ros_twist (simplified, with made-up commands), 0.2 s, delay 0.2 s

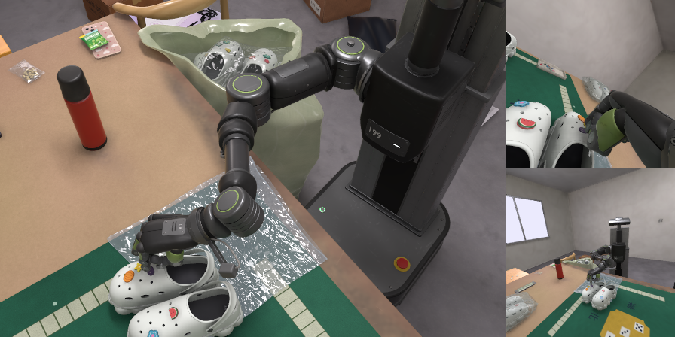R 676 -160 115, 32 -19 -93, 58 -74 35, 0, tips 23 46 76, 21 53 110, 6 50 71, -12 46 64, -27 44 58. Camera 878 260 982, -46 -39 -80, -65 76 1

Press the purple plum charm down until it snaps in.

twist: {linear: {x: -0.002, y: -0.001, z: -0.005}, angular: {x: 0.00, y: 0.00, z: 0.00}}
gripper: {position: 0.000}
thumb: {thumb_x: 0.000, thumb_y: 0.000, thumb_z: 0.000}
index: {index_x: 0.000, index_y: 0.000, index_z: 0.000}
middle: {middle_x: 0.000, middle_y: 0.000, middle_z: 0.000}
ring: {ring_x: 0.000, ring_y: 0.000, ring_z: 0.000}
little: {little_x: 0.000, little_y: 0.000, little_z: 0.000}
